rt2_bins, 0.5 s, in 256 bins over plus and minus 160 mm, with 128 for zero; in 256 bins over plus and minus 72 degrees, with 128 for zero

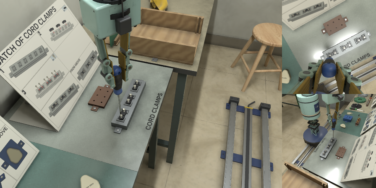R 627 -496 223, 0 0 -100, -59 -81 0, 32. Camera 394 28 726, 21 -67 -71, -96 -29 0

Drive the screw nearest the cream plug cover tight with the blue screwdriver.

0 126 127 128 128 128 205 255
